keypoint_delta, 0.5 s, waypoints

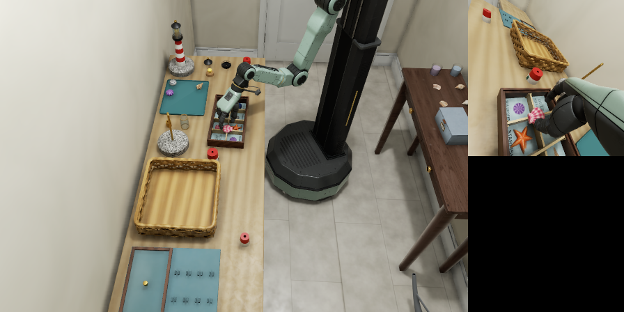R -29 1435 1355, 0 100 0, -76 0 -65, 22, tips 27 41 149, 27 112 150, 8 53 90, -13 48 79. Base. Camera 1522, 0 79 62, 100 0 0

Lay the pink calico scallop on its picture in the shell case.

R502536502497501497503501504t500500499i500500500m500500500r500500500 B500500500
